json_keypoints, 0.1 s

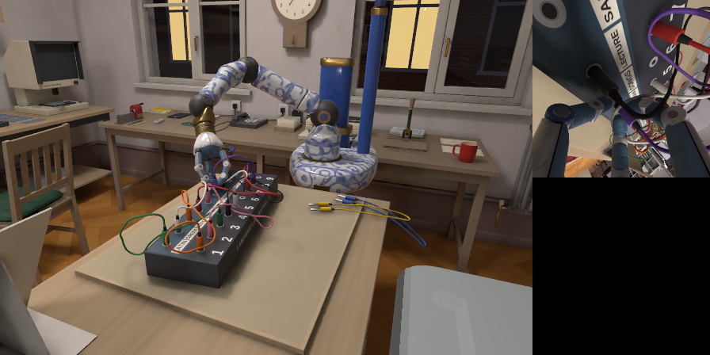R 586 -205 105, 54 42 -73, 57 45 68, 16, tips 0 -21 147, 13 9 146, -12 5 146. Base. Camera 1405 236 478, -88 -31 -36, -33 94 1
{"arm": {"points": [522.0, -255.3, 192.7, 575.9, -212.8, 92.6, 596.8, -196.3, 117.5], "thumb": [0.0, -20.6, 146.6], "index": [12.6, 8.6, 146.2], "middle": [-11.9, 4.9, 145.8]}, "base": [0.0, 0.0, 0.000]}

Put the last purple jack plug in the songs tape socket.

{"arm": {"points": [522.3, -255.4, 187.7, 580.2, -209.5, 92.5, 592.5, -199.8, 107.0], "thumb": [0.0, -20.8, 147.0], "index": [3.1, 4.5, 141.7], "middle": [-2.7, 3.5, 141.6]}}
